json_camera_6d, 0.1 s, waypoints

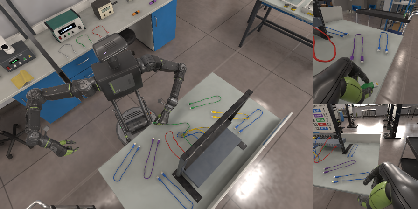R -501 255 1082, 56 4 83, 59 68 -43, 14, tips 15 26 124, 15 67 125, 6 44 74, -10 40 66, -22 39 60. L -11 142 1387, -60 41 69, -2 -87 50, 2, tips 15 -34 124, 16 -58 125, 6 -45 63, -10 -43 57, -22 -42 52. Base. Camera 1322, -6 -49 -87
{"right": {"position": [-0.501, 0.255, 1.082], "rotation": [0.583, -0.728, -0.360, 0.592, 0.684, -0.426], "gripper": 0.014, "thumb": [0.015, 0.026, 0.124], "index": [0.015, 0.067, 0.125], "middle": [0.006, 0.044, 0.074], "ring": [-0.010, 0.040, 0.066], "little": [-0.022, 0.039, 0.060]}, "left": {"position": [-0.011, 0.142, 1.387], "rotation": [-0.798, -0.285, -0.531, -0.020, -0.868, 0.496], "gripper": 0.002, "thumb": [0.015, -0.034, 0.124], "index": [0.016, -0.058, 0.125], "middle": [0.006, -0.045, 0.063], "ring": [-0.010, -0.043, 0.057], "little": [-0.022, -0.042, 0.052]}, "base": [0.000, 0.000, 0.000]}

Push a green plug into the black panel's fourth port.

{"right": {"position": [-0.501, 0.254, 1.082], "rotation": [0.583, -0.728, -0.360, 0.592, 0.684, -0.426], "gripper": 0.014, "thumb": [0.015, 0.027, 0.124], "index": [0.015, 0.067, 0.125], "middle": [0.006, 0.044, 0.073], "ring": [-0.010, 0.040, 0.066], "little": [-0.021, 0.039, 0.060]}, "left": {"position": [0.027, 0.135, 1.354], "rotation": [-0.764, -0.100, -0.637, -0.298, -0.821, 0.487], "gripper": 0.000, "thumb": [0.016, -0.051, 0.118], "index": [0.019, -0.041, 0.119], "middle": [0.006, -0.045, 0.064], "ring": [-0.010, -0.043, 0.057], "little": [-0.021, -0.041, 0.052]}, "base": [0.000, 0.000, 0.000]}
